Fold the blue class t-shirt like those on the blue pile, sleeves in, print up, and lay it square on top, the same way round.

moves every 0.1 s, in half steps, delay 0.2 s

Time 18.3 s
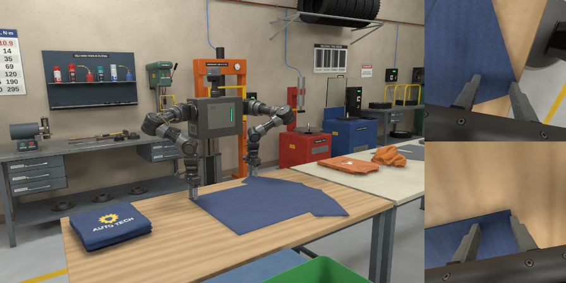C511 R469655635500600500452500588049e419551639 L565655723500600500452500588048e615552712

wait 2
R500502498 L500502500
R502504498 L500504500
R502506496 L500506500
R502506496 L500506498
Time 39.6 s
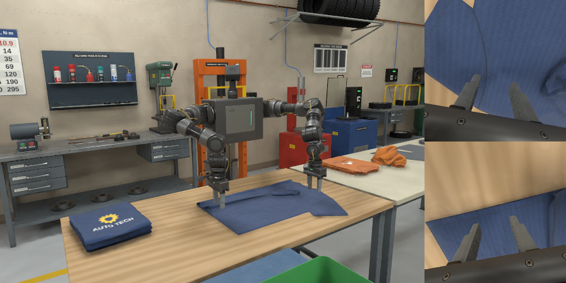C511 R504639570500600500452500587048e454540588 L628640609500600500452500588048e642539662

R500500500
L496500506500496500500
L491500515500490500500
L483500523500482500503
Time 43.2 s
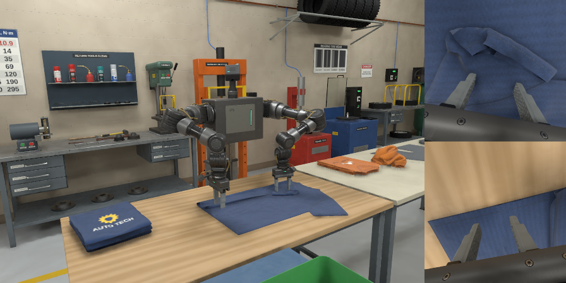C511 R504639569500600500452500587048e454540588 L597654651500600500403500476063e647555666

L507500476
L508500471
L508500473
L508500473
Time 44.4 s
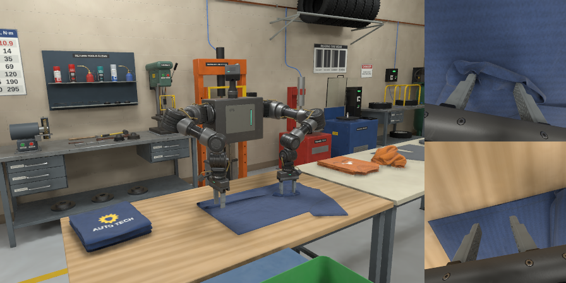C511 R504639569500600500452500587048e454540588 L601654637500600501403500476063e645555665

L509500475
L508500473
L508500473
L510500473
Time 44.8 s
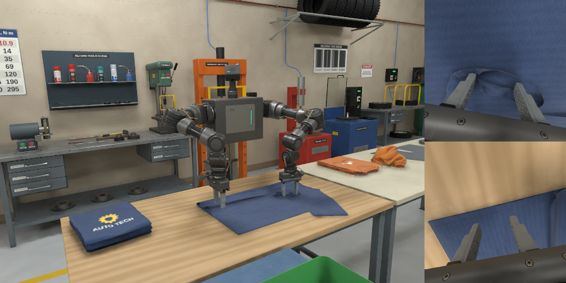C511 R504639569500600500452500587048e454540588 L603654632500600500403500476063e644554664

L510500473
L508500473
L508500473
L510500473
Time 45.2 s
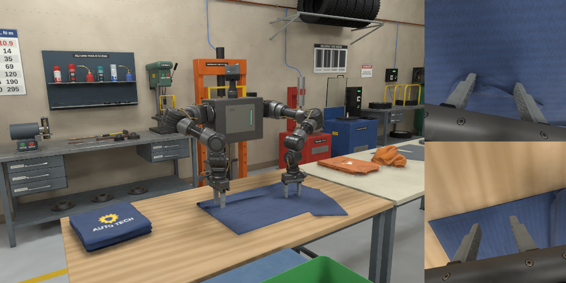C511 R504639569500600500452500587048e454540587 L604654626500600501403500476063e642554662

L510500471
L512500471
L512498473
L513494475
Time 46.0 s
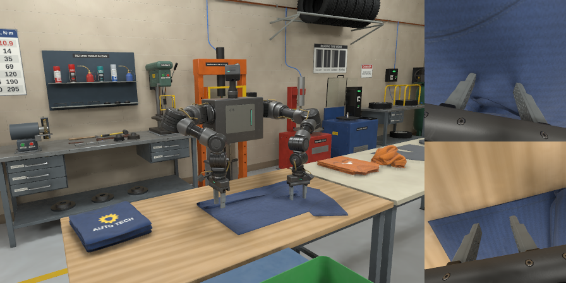C511 R504639569500600500452500587048e454540587 L609653615500600500403500476063e638553660

L515460479e496468498
L511474485e496478498
Le498488498
Re498500500 L500500500
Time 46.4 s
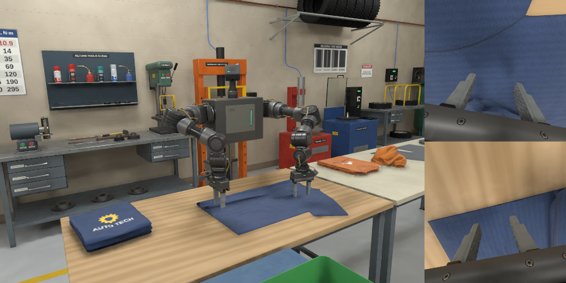C511 R504639569500600500452500587048e454540587 L612646610500600500403500476063e637548659

hold
hold
hold
hold
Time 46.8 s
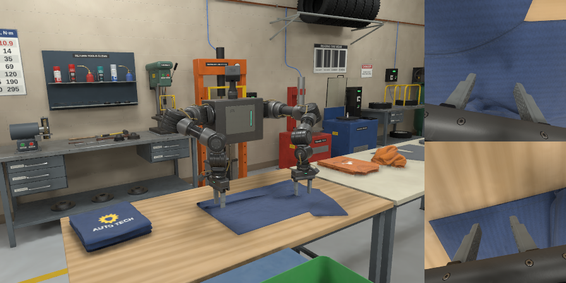C511 R504639569500600500452500587048e454540588 L613644609500600500403500476063e636546658

hold
R502500500 L502500504 B500500498
R506500502 L504498508500498500500 B501500495
R508500504500498500500 L505498510 B502500492
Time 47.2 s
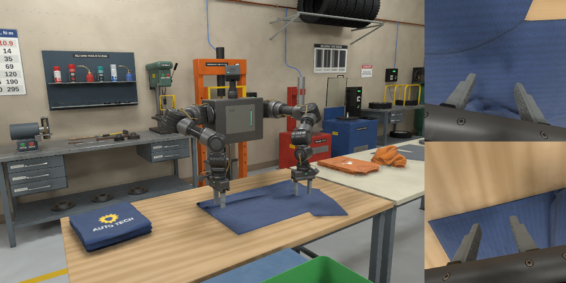C511 R504639569500600500452500587048e454540588 L613645610500600500403500476063e636546658

R510500503 L507500510500498500500 B503500489
R512500503500496500500 L509502513500496500500 B503500486
R518500505500496500500 L512500519500496500500 B504500483
R523498506500494500500 L516500525500496500500 B504500480
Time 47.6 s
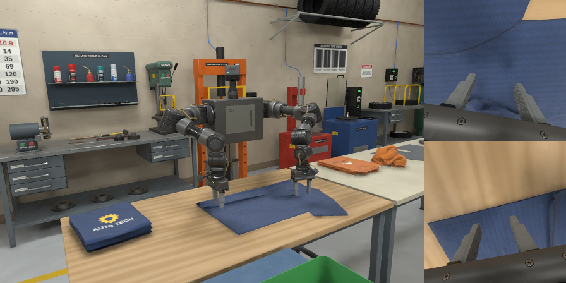C511 R503639570500600500453500588048e453541588 L612645609500600500403500477063e637546656

R529498505500494500500 L521498528500494500500 B505500479
R534500502500492500500 L526500531500492500500 B505500478
R541500503500492500500 L529500532500492500500 B505500478
R543500502500492500500 L532502536500492500500 B505500477
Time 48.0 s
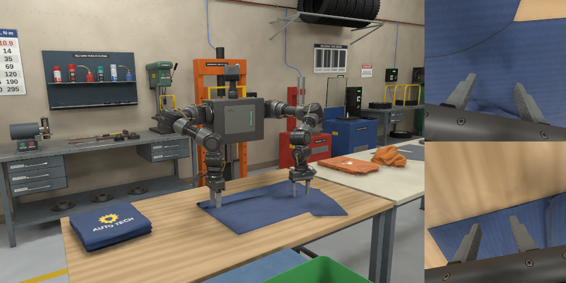C511 R499639570500600500454500589048e450541590 L609645607500600500402500479063e639546651

R543500503500492498500 L531500537500492500500 B505500477
R543500502500490498500 L531500537500490500500 B505500478
R543500501500490500500 L532498534500490500500 B505500479
R543500501500492500500 L530500532500492500500 B504500482
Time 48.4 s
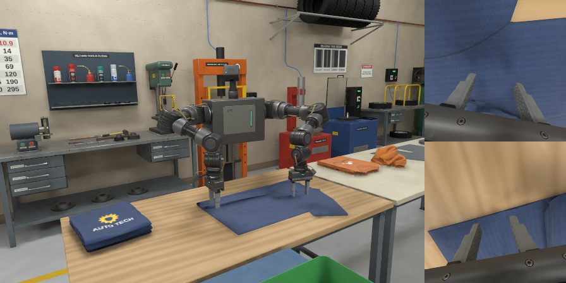C511 R498639570500600500455500589048e449541591 L608645607500600500402500480063e643545647

R541500500500492500500 L530500532500492500500 B504500483
R537498501500492500500e533494492 L528500530500492500500 B503500486
R533498500500494500500 L525498524500494500500 B503500489
R529498498500494500500 L520500519500494500500 B502500492
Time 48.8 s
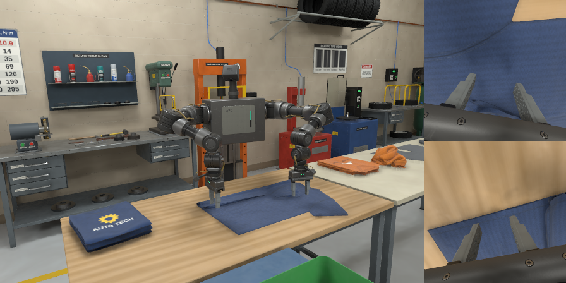C511 R499640570500600500454500589048e450542592 L609645607500600500402500479063e648545643

R525500499 L517502516
R520500496500496500500 L514500513502496501500
R516500497 L514498511
R512500499500498500500 L509498508500498500500
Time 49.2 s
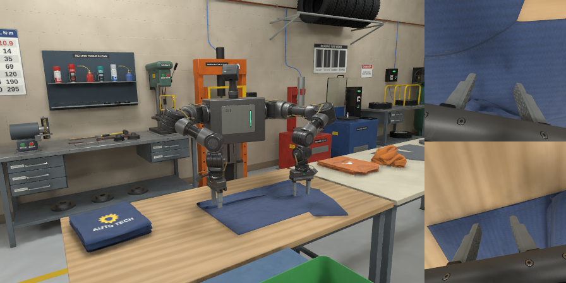C511 R501639570500600500453500588048e452541592 L611645608500600499403500477063e651545643

R508500500 L506500505
hold
L500500500
hold
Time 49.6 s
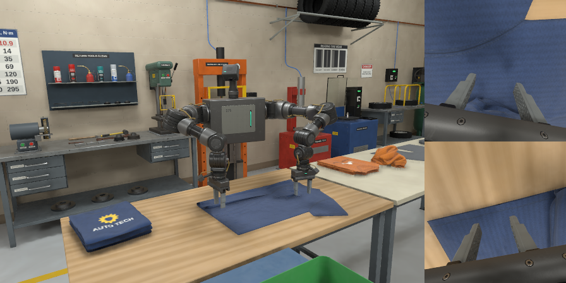C511 R504639569500600500452500587048e455541591 L613645610500600500403500476063e653545644

hold
R503500495 L505500496500506500500
R507500490 L510500493500514500497
R510500485 L514500490500518500500
R510500485 L515500487500520500500
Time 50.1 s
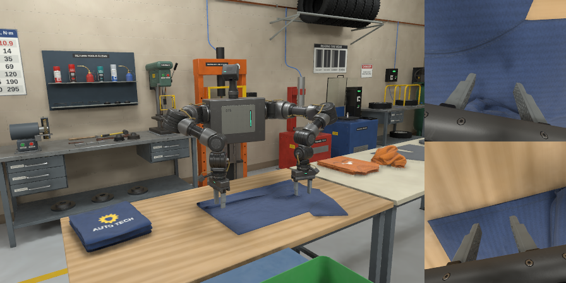C511 R505639569500600500452500587048e456541591 L613645610500600500403500477063e653545644

R511500482 L517500487500522500500
R511500482 L517500487500524500500
R511500482 L518498484500526500500
R511500480500500500497 L518498482500528500497
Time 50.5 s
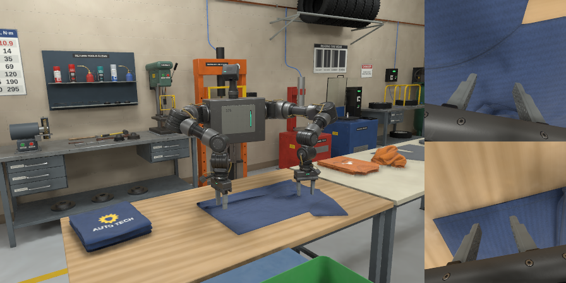C511 R507640566500600500452500587048e459542590 L616645607500600500400500491060e653544644

R513502480 L520500482500530500500
R513502480 L520500484500530500500
R515502479 L522500481498530501496
R515500479 L520500482498532501497
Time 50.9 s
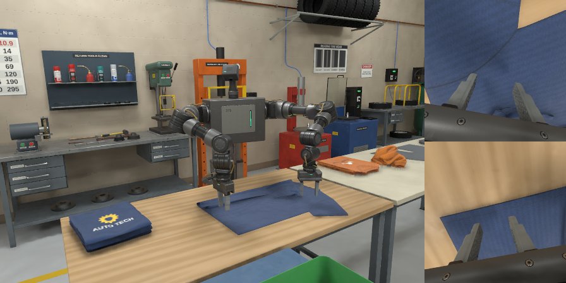C511 R509640562500600501452499588045e463542590 L620645604500600500401500511060e653543644

R513502480 L522500481500534500500
R512502478 L521500479500534500500
R512504478 L521500479500534500500
R515502479 L521500479499534498496
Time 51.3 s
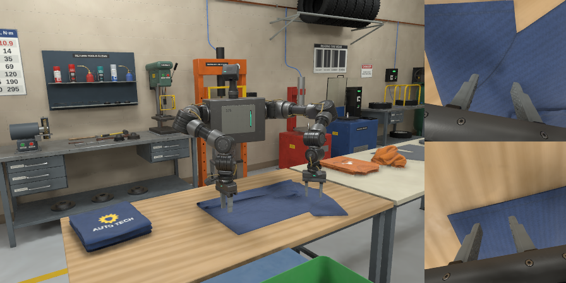C511 R512640558500600501452499587045e468543590 L624645600500600500406500533054e652542644

R515502479 L523500479499536498500
R513504480498500501497 L521500479500536500500
R511506482 L520500477500536500500e496508495
R511506482 L520500477500536500497e496512495
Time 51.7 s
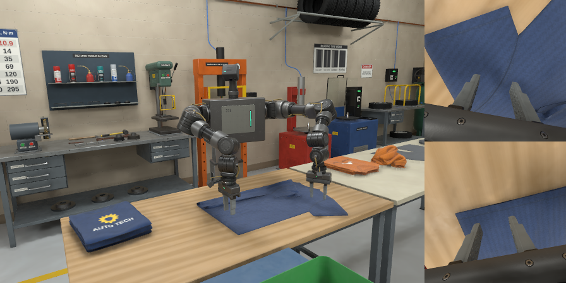C511 R515641553500600501452499587045e474545590 L629645596500600500417500555050e650541642

R511504482 L521502479500536500500e494512495
R511504482 L519500480500536500500e494510493
R510506483 L519502480500536500500
R510506483 L520500477500536500497
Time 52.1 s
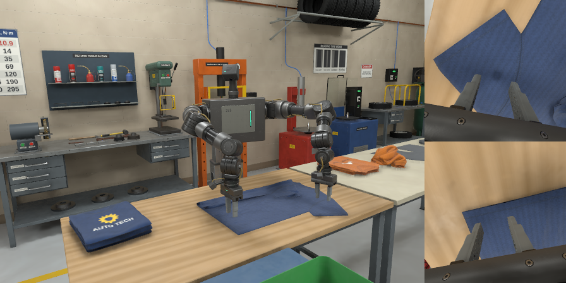C511 R517642549500600500452500588042e479546590 L633645591500600500434500575047e649543641

R508506485 L519500480500536500500
R506506486 L517500478498534501500e491510492
R507506488 L517500480498534501500e493518496
R509506487 L518502482500532500497e488520495
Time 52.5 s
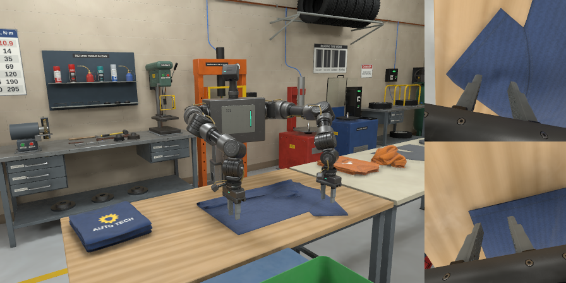C511 R519643546500600500452500588042e485548590 L637645587500600501455499589044e646544640

R509508489 L518502482499532498500
R505512490 L515504481499530498500
R503510489 L513500480500528500500
R504516491 L512504484500524500500
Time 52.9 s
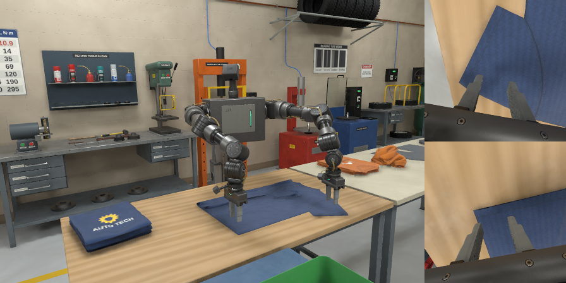C511 R521645543500600500452500588042e490551592 L641646583500600500477500597041e644547638

R504516493 L512508484500520500500
R507518494 L513516486500516500500
R503518495 L511520486500512500500
R503518495 L509522487499510498500
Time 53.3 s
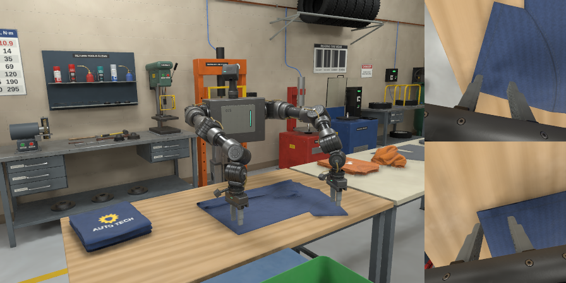C511 R522647541500600500452500587042e495555593 L643647579500600500494500600041e639549636

R502514493 L509520487499510498500
R503512497 L508518491500510500500
R501506498 L505510494
R500502500
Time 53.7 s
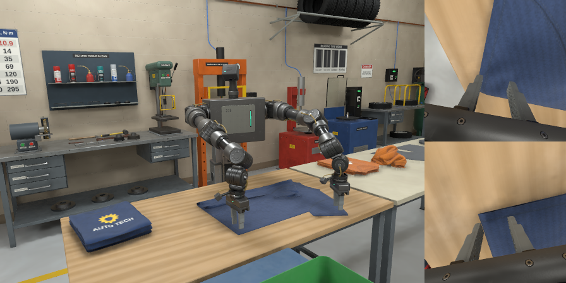C511 R522651540500600500452500588042e499559595 L645651577500600500503500600041e634554634

hold
hold
hold
hold
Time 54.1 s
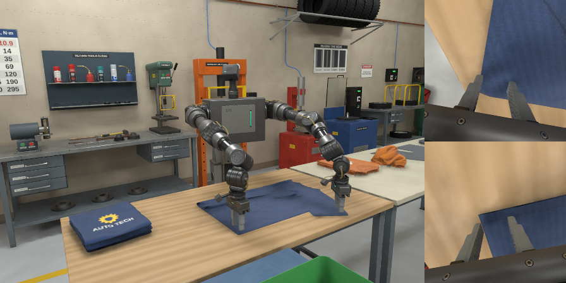C511 R522652540500600500452500588042e500560595 L646652576500600500505500600041e632556633

hold
R500502500
hold
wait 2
R499504502 L502504501
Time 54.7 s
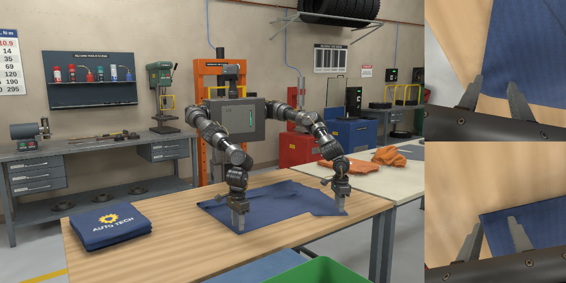C511 R522652540500600500452500588042e501561596 L646652576500600500505500600041e633556633

R500508506 L503508503
R502512506 L503512503
R502514506 L503512503
R501514504 L502514501
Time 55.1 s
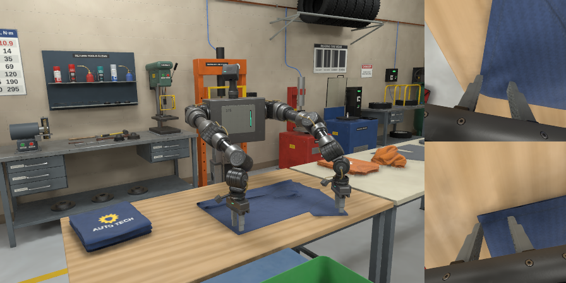C511 R522653540500600500452500588042e500561595 L646653576500600500505500600041e633557633

R500512500 L501514502
R500512500 L498512501
R500510500 L500510500
R500506500500500500497 L500506500500500500497
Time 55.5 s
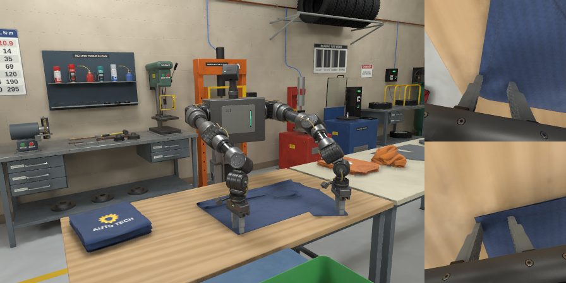C511 R523656541500600500452500588042e501563596 L646656577500600500505500600041e632559634

R500506500500500500496 L500504500500500500496
R500506500500500500509 L500506500500500500509
hold
L500504500
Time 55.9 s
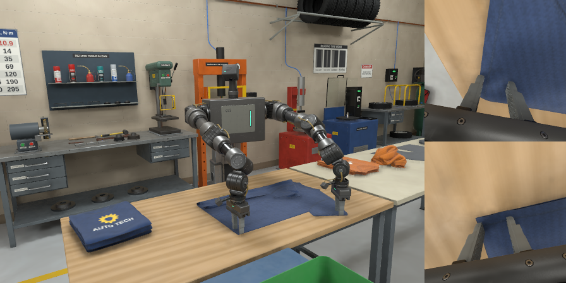C511 R523657541500600500452500587038e502564597 L646657577500600500505500600037e631560634

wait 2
R498504501500500500494 L501504502500500500494
R497504503500500500490 L501504504500500500490
R497506505500500500490 L500504506
R497504505500500500490 L500504506502500499490
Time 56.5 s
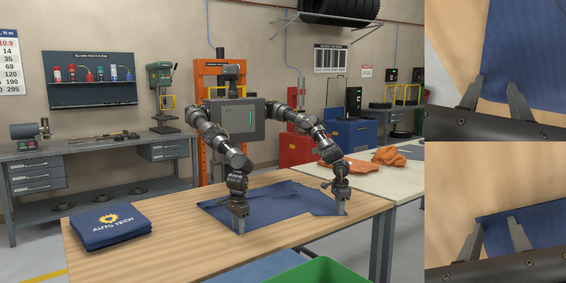C511 R523657541500600500451500587040e501564596 L647657577500600500505500600040e632559634

R497504505499500498492 L500504506
R497506505500500500490 L500504506500500500494
R497506503500500500494 L500504508
R497504505500500500490 L502504508500500500491
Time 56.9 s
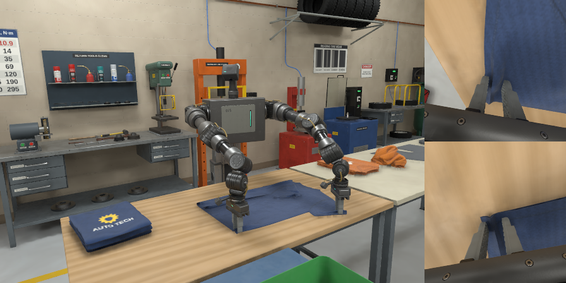C511 R522657542500600500451500587023e498562595 L646657578500600500505500600023e633559634

R497506505500500500492 L502504508502500501491
R497506503502500499495 L502504506
R495504506 L500506506
R495506506 L500504508
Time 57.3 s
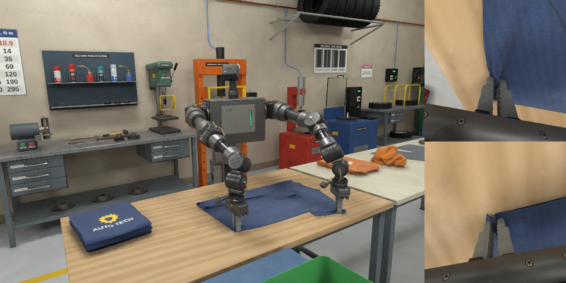C511 R522657543500600499451501587008e496561594 L647656579500600500505500600008e636557635

R496506507 L501504510
R495504506 L502504508
R497506505500500500490
hold
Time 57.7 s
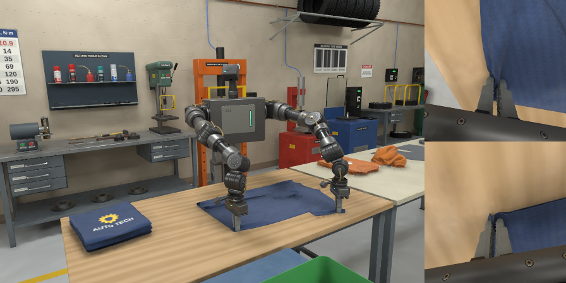C511 R521657544500600500451500587005e494561594 L647657580500600500505500600008e637556636

hold
hold
hold
R497502503498500499500 L498494509498498499500
R495498506495500497500 L494484516496496499500
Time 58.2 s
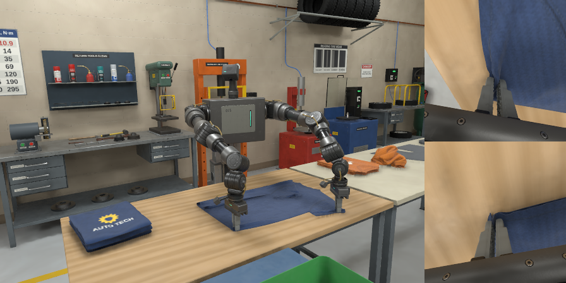C511 R521657544500600500451500587005e493560593 L647657581500600500505500600008e638556636

R494494508494500495500 L491472519494494500500
R494488508493500496500 L489466520494492500500
R494484508490500495500 L486462525492492500495
R495484510490500495500 L485460527492490500500
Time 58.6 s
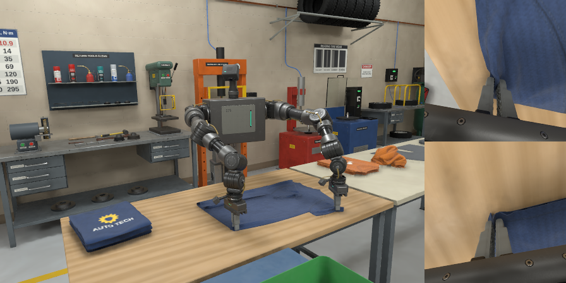C511 R520656545502600497451503587004e487558592 L646654583500600497502503600007e644551639

R493484510490502495500 L484460532492490500500
R493482510490500493500 L482460532492490500500
R493484510488500493500 L481460535490490501500
R491484513488500493500 L480462537489488499500
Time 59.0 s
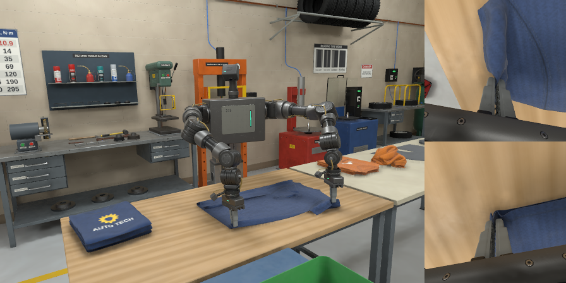C511 R519653547505599490452511587004e476555590 L643646588501600491496509600004e654543645

R492486515488500493500 L478466540489484499500
R492484515487500491500 L478468540489482497500
R490486515485500492500 L477470542489480497500
R490486515485500492500 L476470545489480497500
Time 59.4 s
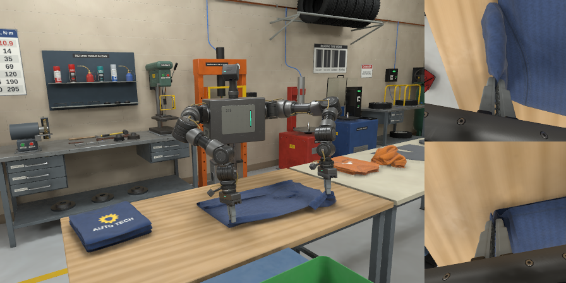C511 R518650549510598482452521586004e465552590 L639638596503599484487516598004e662537652

R490488515487500491500 L476472547489480497500
R490486515487500491500e460492507 L474474545488480495500
R488488516488500493500 L476476545488480495500
R488488516488500493500 L474478545489480497500
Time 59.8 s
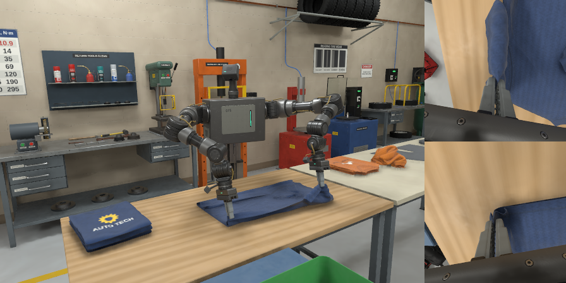C511 R516647552515595472454532583004e455551591 L634632605508597476474525593004e667534657

R490492515488500493500 L476482545491482496500
R490490515488500493500 L476484545491484496500
R490492515490500495500 L476488540491484496500
R492494515490500495500 L480490537491484496500
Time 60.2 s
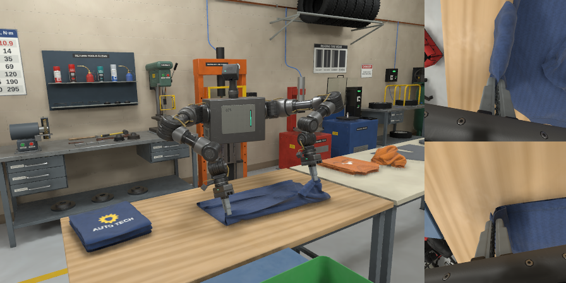C511 R514645556520591464456541580004e447550593 L629627614514594470463533587004e666531657

R493494512492500494500 L481492535493486498500
R493494510493500496500 L484492530495490497500
L490496517498494499500
R499500502
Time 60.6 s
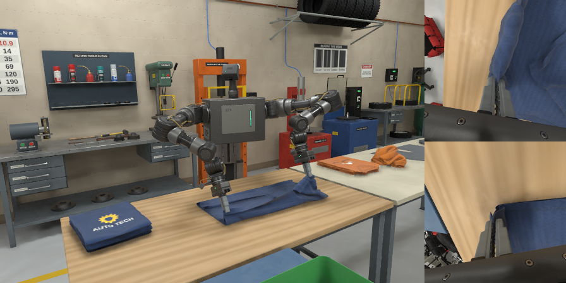C511 R512643559523588458458548577004e441551595 L624625622519592465455539580004e662529653

hold
hold
hold
hold
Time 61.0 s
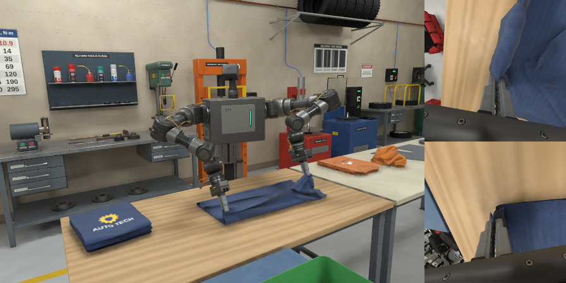C511 R511643559524587456458550576004e440551595 L623625624521591465453541579004e659528651

hold
hold
hold
L500500500
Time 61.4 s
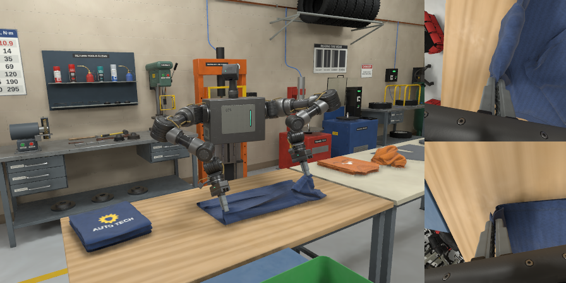C511 R511643559524587456458550576004e440551595 L623625624521591465453540579004e659528651

R498500499 L499500496 B499500501
R496500495 L498500492 B497500503
R496500493 L499500488 B495500506
R497498490 L500498485 B494500508
R496498487500502500500 L499498482500502500500 B492500509
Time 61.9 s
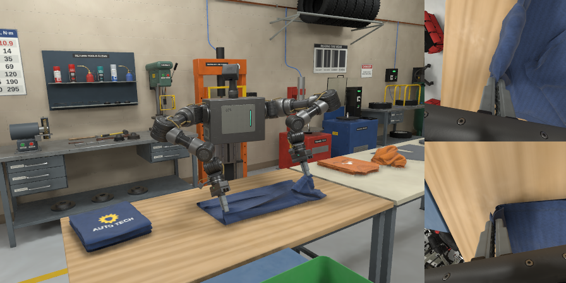C511 R511643559524587456458550576004e440551596 L623625624521591465453540578004e659528652

R491498482500504500500 L497500476 B491500510
R487500481 L494500469500504500500 B489500512
R484500479498504499500 L492498463498504501500 B488500514
R482500478498506499500 L492498461498504500500 B487500515
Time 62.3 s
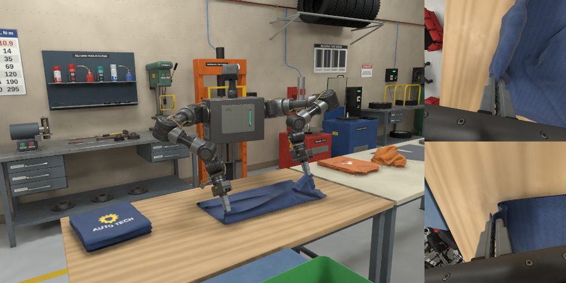C511 R514643559525587457457550575004e442551597 L625625625521592466452540578004e660528658

R480498478500506500500 L492500459498506500500 B487500516
R478498476500506500500 L491500453500506500500e485498487 B485500517
R476498473500506500500e490494502 L491500449500506500500 B484500518
R472500473500506500500e490492502 L489498447500506500500 B484500519
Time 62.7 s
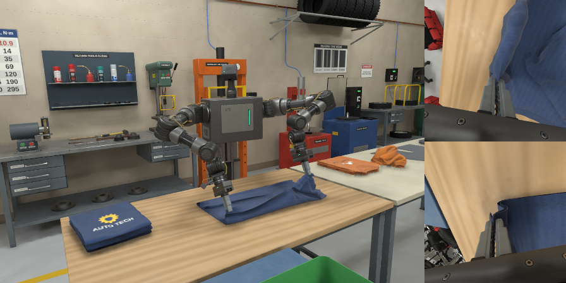C511 R515643559525587457456550575004e444552599 L626625627521591466451540577004e659529667

R470498471500506500500 L486498446498508500500 B484500520
R471500471500508500500 L486500444498508500500 B483500520
R469500471498508500500 L487500441498508500500 B482500520
R468498472498508500500 L485498441500506500500 B483500519
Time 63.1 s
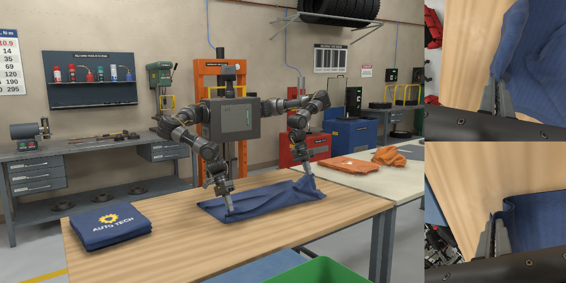C511 R517643559526587457455550574004e446551601 L627625627522591466451540577004e657530677

R464498474500508500500 L483498444500506500500 B484500519
R465500474500508500500 L483498444500508498500 B484500518
R467502473500508500500 L484500445498508500500 B484500518
R468500475500508500500 L483500447498508500500 B485500517
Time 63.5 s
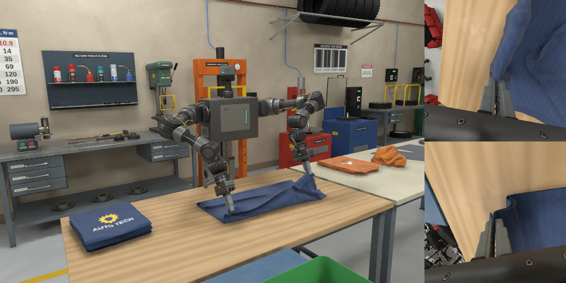C511 R517643560526587457456550574004e447551604 L627625628522592466450540577004e652531686

R468498476500506500500 L484500451498506500500 B487500516
R469498478498506500500 L485498453500506500500 B488500514
R471500479498506500500e484492503 L486500455500506500500 B489500513
R471500483500506500500 L484500459500506500500 B490500511
